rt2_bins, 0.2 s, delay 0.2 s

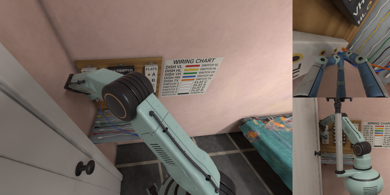R 655 263 1072, 54 -20 -82, -77 29 -58, 0, tips 0 -2 143, 9 2 146, -8 3 146. Base. Head -25 43. Camera 47 175 1544, 66 -31 -69, -42 -91 0

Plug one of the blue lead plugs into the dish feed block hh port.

0 130 127 128 128 128 128 186 128 128 128 128 128 128 128 128 128 128 128 128 128 128
